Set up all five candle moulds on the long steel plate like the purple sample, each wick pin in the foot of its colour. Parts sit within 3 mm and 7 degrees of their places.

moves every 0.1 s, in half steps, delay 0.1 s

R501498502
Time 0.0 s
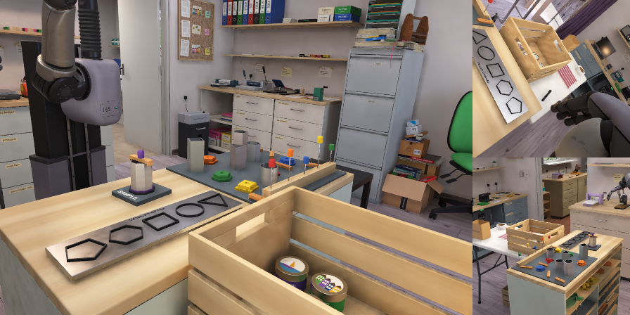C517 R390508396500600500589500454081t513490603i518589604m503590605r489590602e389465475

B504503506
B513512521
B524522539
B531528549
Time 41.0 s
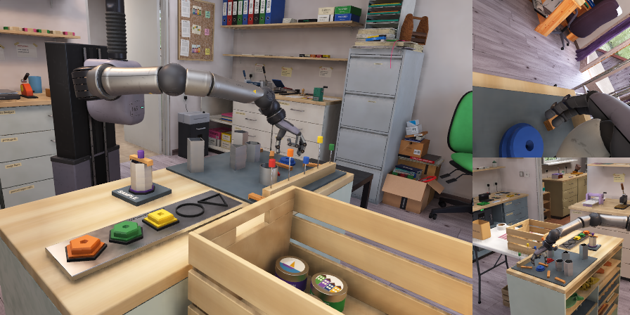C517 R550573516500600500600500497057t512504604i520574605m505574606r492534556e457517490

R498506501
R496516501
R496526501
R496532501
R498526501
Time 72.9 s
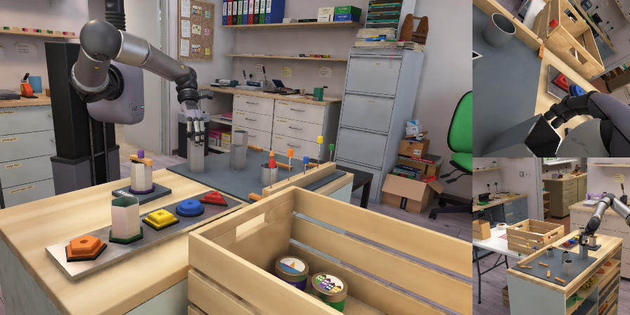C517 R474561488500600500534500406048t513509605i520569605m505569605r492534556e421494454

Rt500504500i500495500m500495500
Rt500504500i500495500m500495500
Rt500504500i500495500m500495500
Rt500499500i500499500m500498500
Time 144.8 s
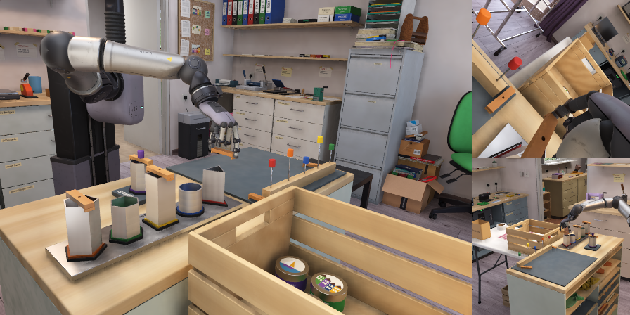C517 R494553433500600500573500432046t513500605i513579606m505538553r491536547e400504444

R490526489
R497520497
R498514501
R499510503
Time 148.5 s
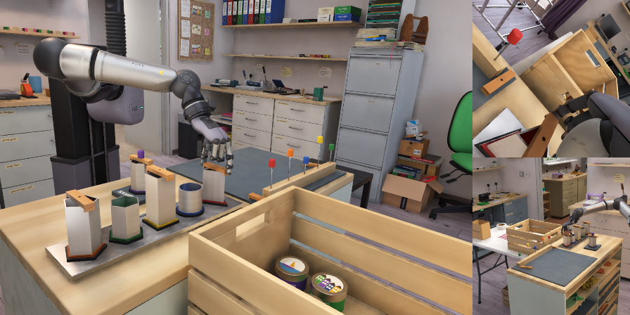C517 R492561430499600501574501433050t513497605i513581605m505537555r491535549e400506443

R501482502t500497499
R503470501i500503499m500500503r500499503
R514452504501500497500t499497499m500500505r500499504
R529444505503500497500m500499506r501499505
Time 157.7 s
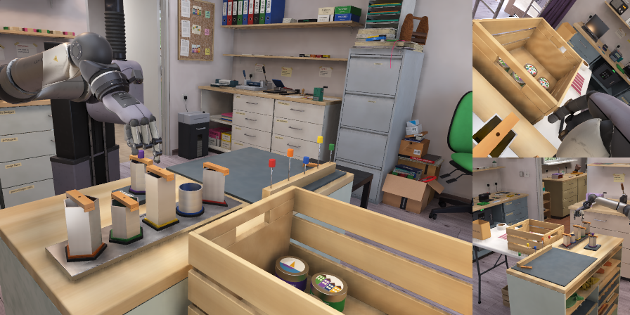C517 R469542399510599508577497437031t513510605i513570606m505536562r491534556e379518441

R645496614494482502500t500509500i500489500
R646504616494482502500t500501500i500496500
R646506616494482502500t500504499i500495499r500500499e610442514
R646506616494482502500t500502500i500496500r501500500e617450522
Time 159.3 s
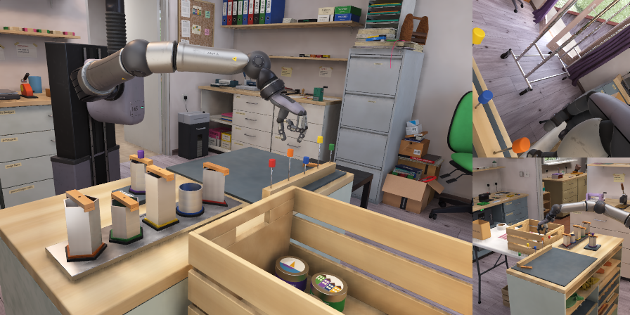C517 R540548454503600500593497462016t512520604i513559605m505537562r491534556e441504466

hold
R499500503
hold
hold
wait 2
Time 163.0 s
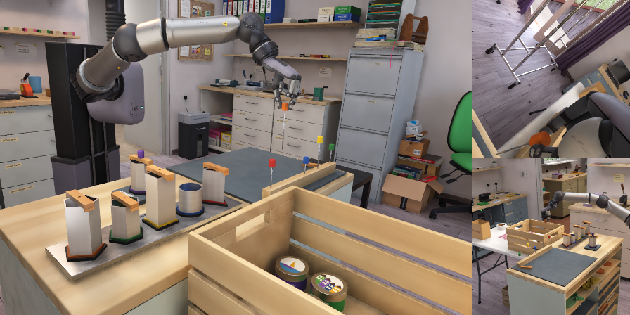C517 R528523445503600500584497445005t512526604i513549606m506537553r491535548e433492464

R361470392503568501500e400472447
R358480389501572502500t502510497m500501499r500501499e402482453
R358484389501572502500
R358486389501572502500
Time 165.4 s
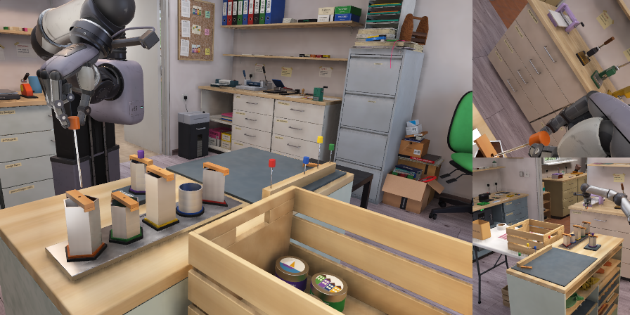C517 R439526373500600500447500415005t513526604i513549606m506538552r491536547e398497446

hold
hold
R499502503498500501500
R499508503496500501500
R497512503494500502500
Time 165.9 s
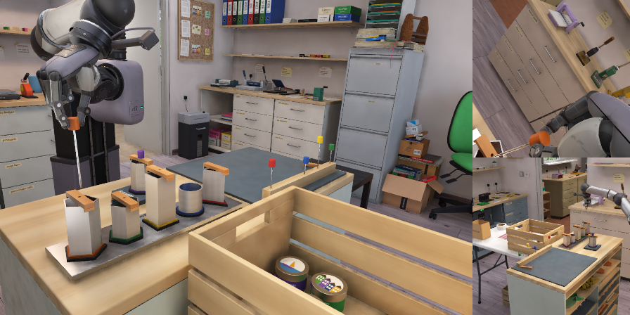C517 R439527372499600500447499415005t513526604i513549606m506538552r491536547e398497446

R497512503494500502500
R497508505494500502500
R499506504
hold
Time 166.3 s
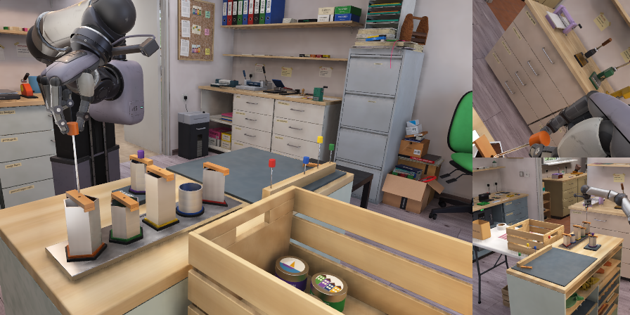C517 R439529372498600497447496415005t513526604i513549606m506538552r491536547e396498445

R499504503
R499504503
R499504503
R501506502
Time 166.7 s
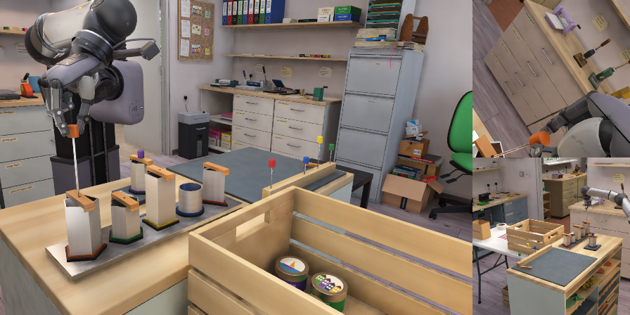C517 R439530373498600496447496415005t513526604i513549606m506538552r491536547e395498445

R501506502
hold
hold
hold
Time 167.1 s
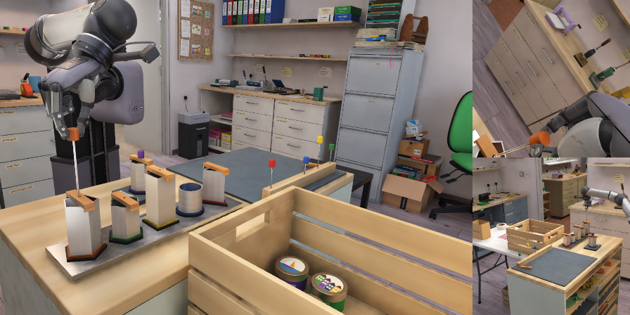C517 R439531372498600496447496415005t513526604i513549606m506538552r491536547e395498445

hold
R501506504
R501514504498500501500
R501526502
R499534503
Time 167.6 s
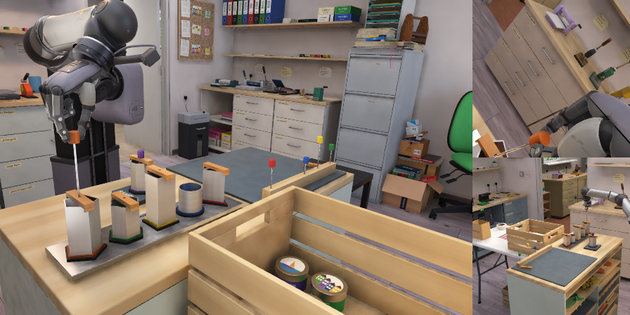C517 R439533373498600496447495415005t513526604i513549606m506538552r491536547e395499444

R499546503
R499556503
R501562504
R501564502
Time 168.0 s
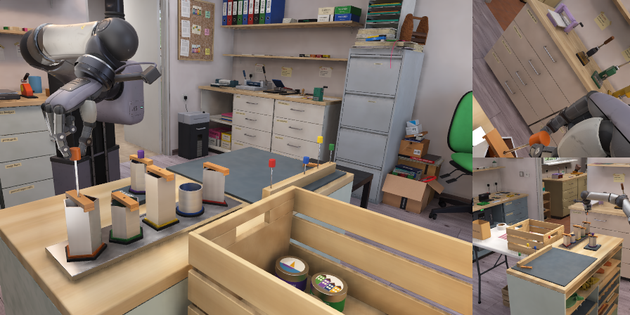C517 R439541372498600495447495415005t513526604i513549606m506538552r491536547e393502443

R499560503
R499552503e496522493
R499544504e497522492
R499534503t500507498i501492497
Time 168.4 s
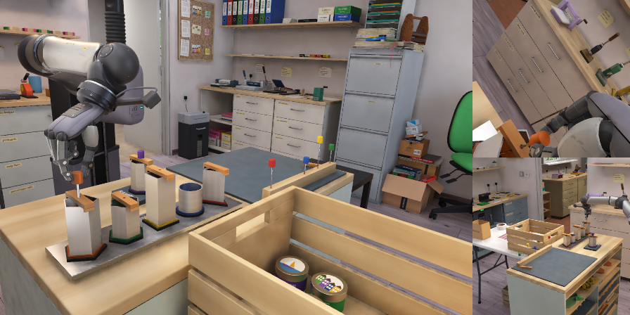C517 R439551373498600495447495415005t513526604i513549606m506538552r491536547e392505442

R501528502500500500500t500502499i500497499
R501522502t500499500i500501500
R501514502t500499500i500502500
hold
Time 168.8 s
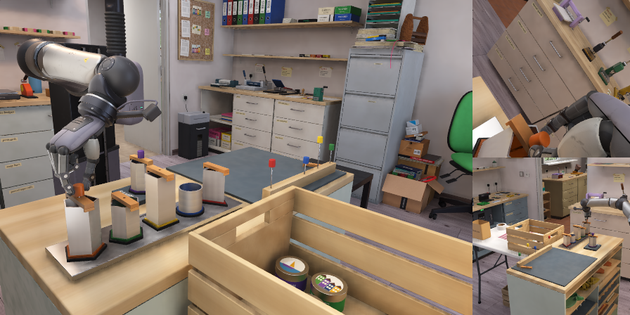C517 R439554372498600496447495415008t513524604i513551606m506538552r491536547e392507442

R499502503
hold
hold
hold
Rt500493500i499508500m500499502r500499502
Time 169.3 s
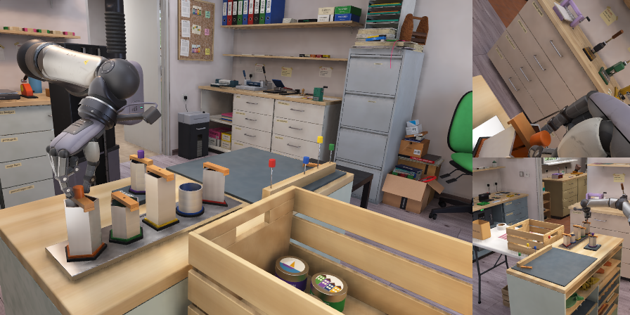C517 R439555372498600496447495415008t513524604i513552606m506538552r491536547e392507442

R501496502m500500504r500498505
R501494502t500495500m500499507r500498506
R501492504t500500501m500499504
R499482504t500501500m500500502r500500504
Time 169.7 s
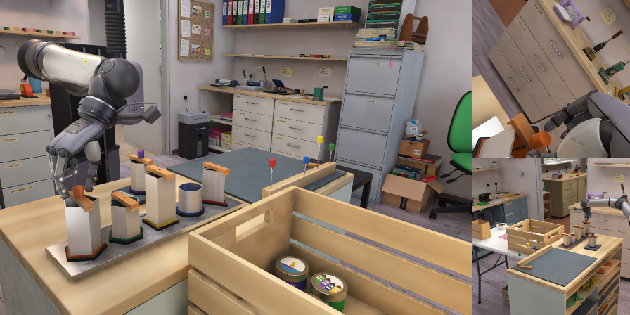C517 R439554373498600496447495415017t512519605i512560606m506537558r491534553e392507442

R499472504m500500502
R499472503
hold
R501500502m499500502
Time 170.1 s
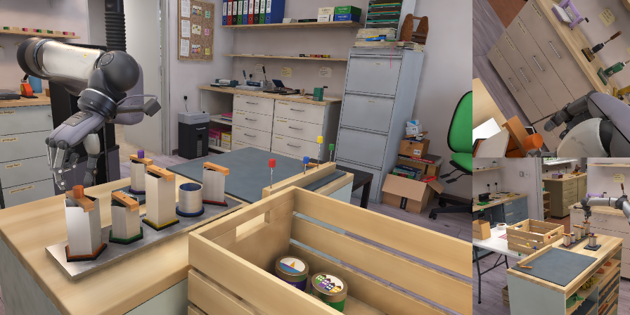C517 R439551373498600496447495415016t513519604i512560606m506537560r491534555e392506442

R501516502
R501518502m500500502
Ri500499500
Rm500500501
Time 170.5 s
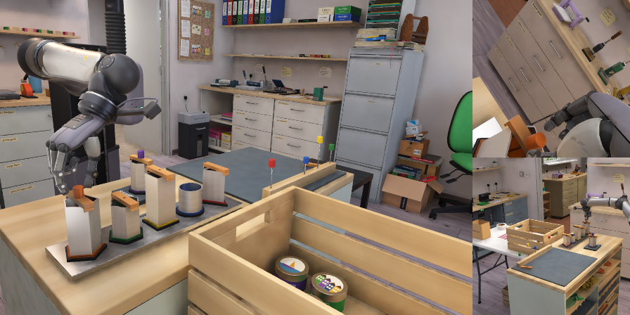C517 R439553373498600496447495415016t513519604i512560606m505536562r491534555e392506442

R499500503
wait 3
Rt500497501i501504501m500500504
Rt500488502i500514501m499504518
Rt500478501i502522500m498523536
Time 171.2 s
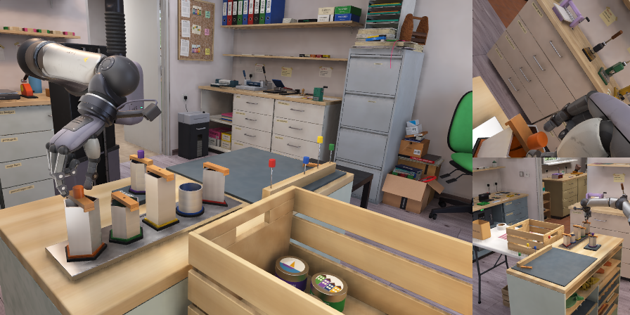C517 R439553373498600496447495415019t512517605i513562606m505536565r491534555e392506442

Rt500475498i505522498m499543537
Rt500482497i505516498m500544523
Ri505509498m502533506
hold
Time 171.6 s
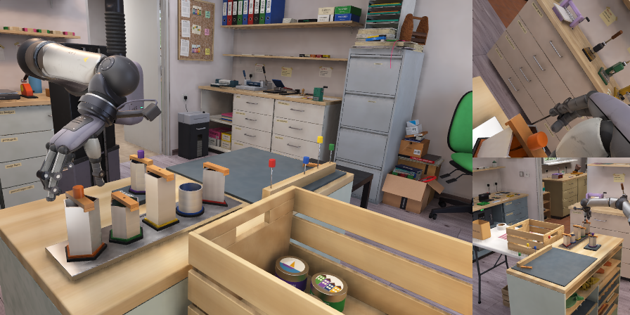C517 R439553373498600496447495415079t512492604i517588605m504579606r491534555e392506442

hold
R501486504
R504470505t500503501i500496501m500495500
R513444515t500511501i500488501m500487500
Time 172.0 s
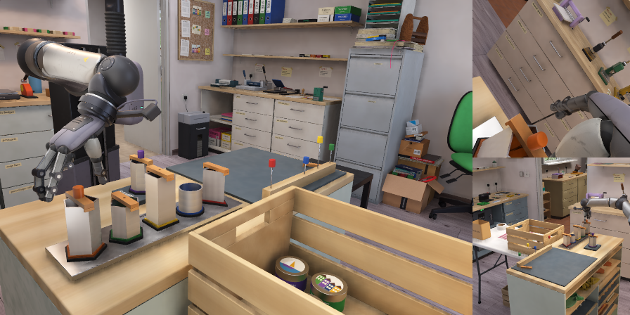C517 R439553373498600496447495415081t512490603i520589604m506589605r491534555e392506442

R527428529500498500500i500487501m500487500
R555434558500496500500t500512500i500489500m500487500
R582452582502492499500t500511500i500489500m500488501e532468513
R607476606502492499500t500512500i500489500m500488500e547472514
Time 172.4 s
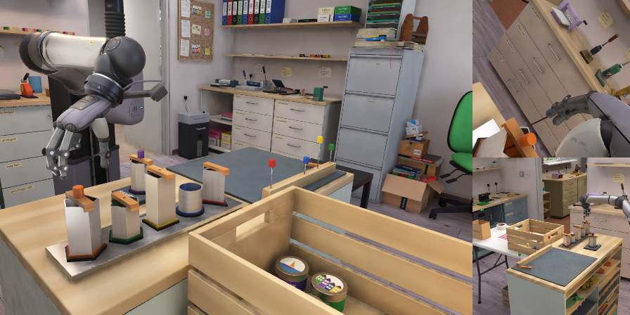C517 R446542379498600496449495414054t512505605i519572606m505571605r491534555e395501444

R620492618502490499500t500513500i500489500m500488500e561470518
R626502626502490499500t500511500i500495500m500495500e573472522
R630506630504490499500t500503500i500494500m500496500e583474527
R630508632504490499500t500503500e592478535
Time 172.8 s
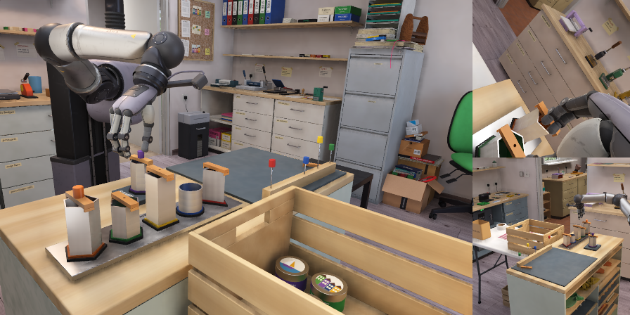C517 R462542395498600496453496412032t512517605i519563606m505561605r491534555e405496447

R630508632504490499500i500497499m500497499e598482541
R630508630504490499500t501508499i500496499m500496499r500500498e603488550
R630506630502490499500t500502500i501500500m500500501r500500501e608494557
R630508630502488499500m500501501r500500501e611502566
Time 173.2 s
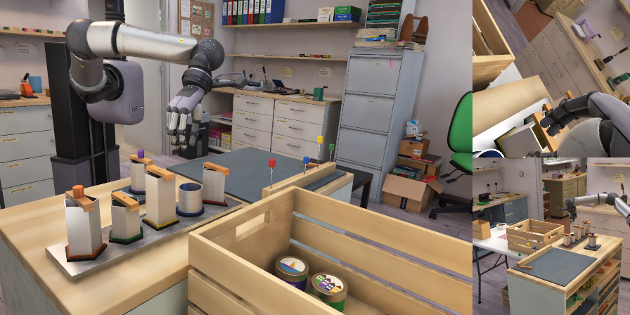C517 R483543416499600498457497410024t513521604i520558605m505557605r491534554e421494455

R630508632502488499500t500498500e614510576
R630508630504488499500e613520587
R627506628504490499500e613534597
R615506618503490497500
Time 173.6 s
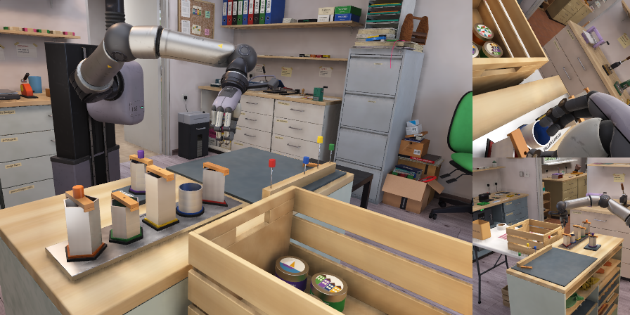C517 R506544438499600499464499407027t513520604i520559605m505559606r491534556e439496468

R597508602501492497500
R570516576501494497500
R544524551
R524524528
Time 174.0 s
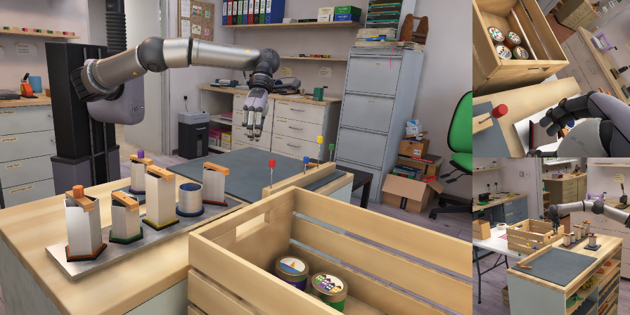C517 R518546451500600500467500406027t513520604i520559605m505559606r491534556e451503481

R510518511
hold
R499504503
hold
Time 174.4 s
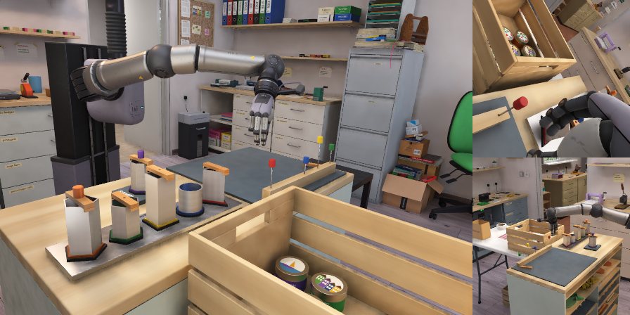C517 R521549453500600500467500406027t513520604i520559605m505559606r491534556e452505483

hold
hold
hold
B502505500
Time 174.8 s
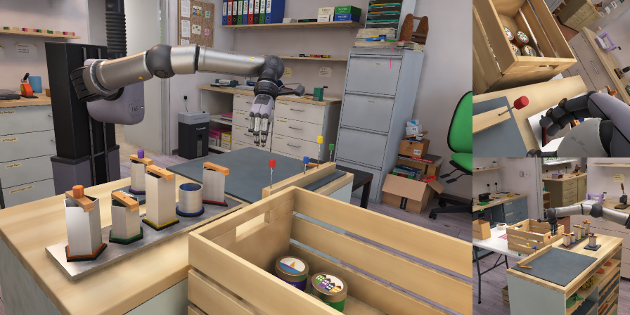C517 R521549453500600500467500406027t513520604i520559605m505559606r491534556e452505482

B507515500
B512527500
B516537500
B520545500
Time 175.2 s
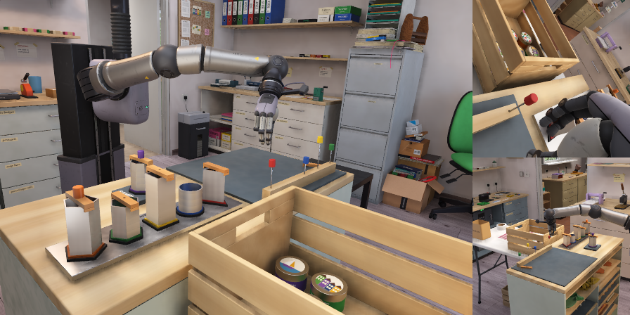C517 R528549461500600500467500406027t513520604i520559605m505559606r491534556e459505491

B524552499
B526557499
B527560500
B527561500
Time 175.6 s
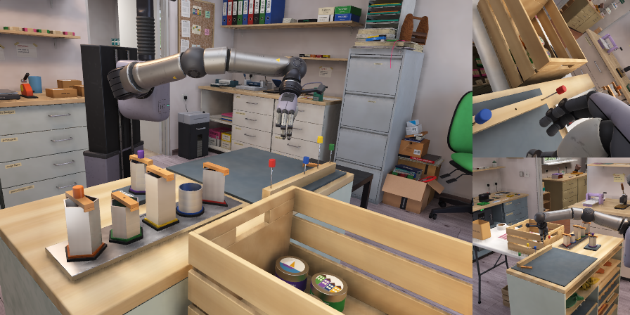C517 R548549483500600500467500406027t513520604i520559605m505559606r491534556e477505510

B526559500
B525556500
B523550500
B519543499
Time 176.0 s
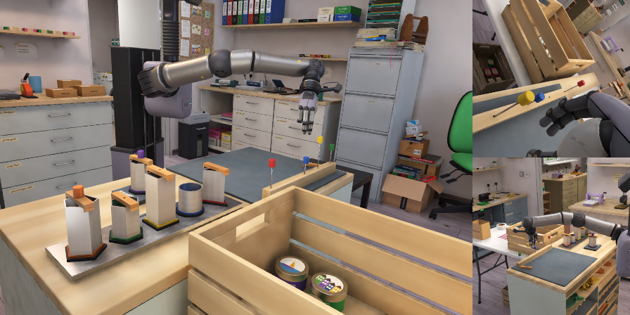C517 R565549502500600500467500406027t513520604i520559605m505559606r491534556e495504529

B515534499
B511525500
B506514500
hold
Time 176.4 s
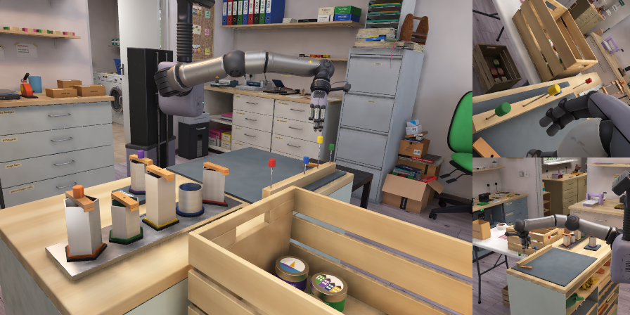C517 R572549509500600500467500406027t513520604i520559605m505559606r491534556e503504538

hold
hold
hold
hold
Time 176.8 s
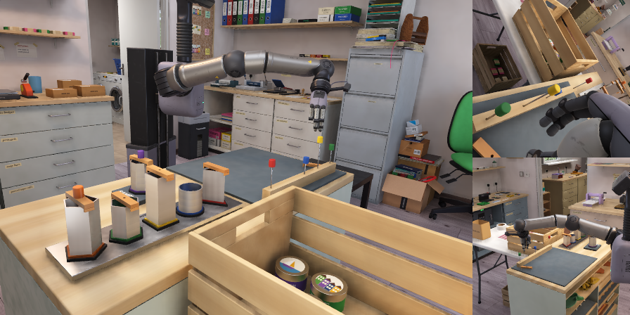C517 R571549508500600500467500406027t513520604i520559605m505559606r491534556e503504538

hold
hold
hold
R497510503
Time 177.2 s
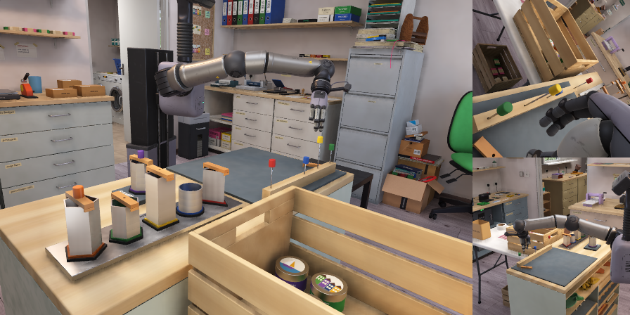C517 R571549508500600500467500406027t513520604i520559605m505559606r491534556e503505538

R497528503
R497558503
R497582503
R497600503
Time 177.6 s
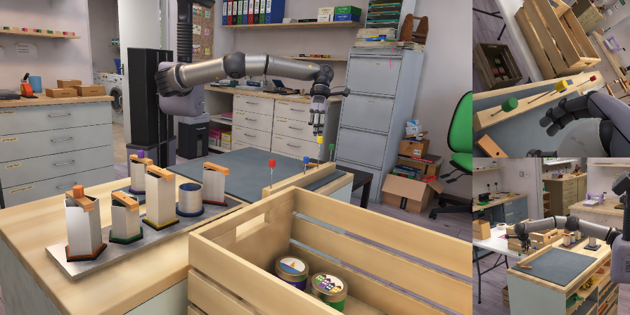C517 R571557508500600500467500406027t513520604i520559605m505559606r491534556e503507537

R496604501
R496590501
R498568501
R499540503
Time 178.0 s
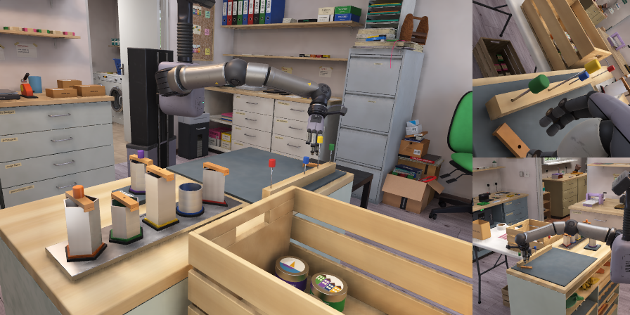C517 R571572508500600500467500406027t513520604i520559605m505559606r491534556e504513536

hold
hold
hold
hold
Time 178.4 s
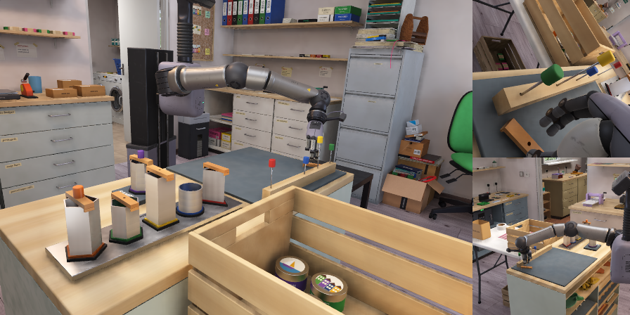C517 R571574508500600500467500406027t513520604i520559605m505559606r491534556e504514536

R499506503500498500500
R499514503
R499524503
R498528501
R498524501
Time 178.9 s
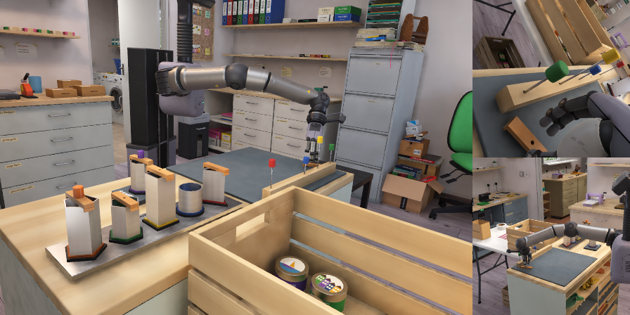C517 R571577508500600500468500405027t513520604i520559605m505559606r491534556e504515536

R499516503t500504500i500496500m500495500
R499510503t500505500i500495500m500494500e499512496
R499506503t500505500i499495500m500494500
Rt500504500i499494500m500494499
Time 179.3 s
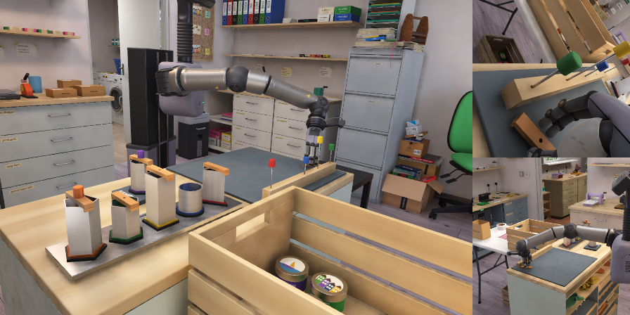C517 R571580508500600500468500405019t513523604i520555605m505554606r491534556e504517536

Rt500504500i500495500m500494499
Rt500499500i500494500m500496500
Rt500503499i500498499m500499499
Rt501511497i499496498m500497498r500500498
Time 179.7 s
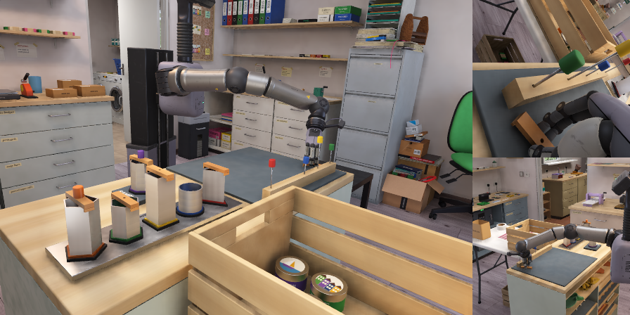C517 R571580508500600500468500405014t513524605i520550606m506550606r491534556e504518536

Rt502518495i499495498m499494497
R499496503t502518494i499493498m499493497r500500497
R499484503i499492497m499491496
R494472500i498491497r500500498
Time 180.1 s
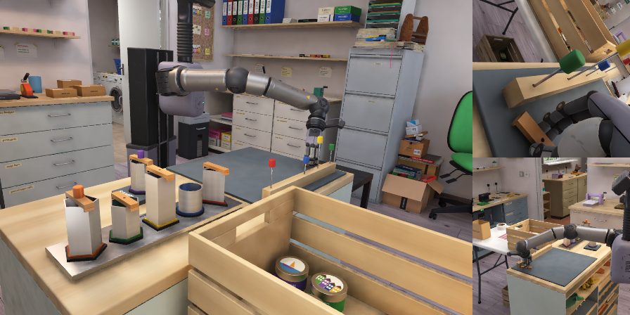C517 R571580508500600500468500405011t513527604i520551606m505550605r491534553e504517536

R475462487500502500500r500500498
R449456473500506500500r500500498
R412456451500510500500
R380456432500512500500t501516495r500501498e403428399
